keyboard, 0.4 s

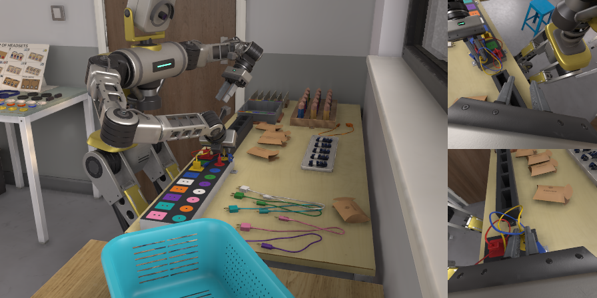R 3 502 1381, 21 65 73, 97 -2 -26, 11. L -5 370 1568, -55 75 -38, -57 0 82, 33. Base. Camera 1320, 0 34 94, 100 0 0

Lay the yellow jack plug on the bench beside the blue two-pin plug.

R> d1 r22 w2 x11
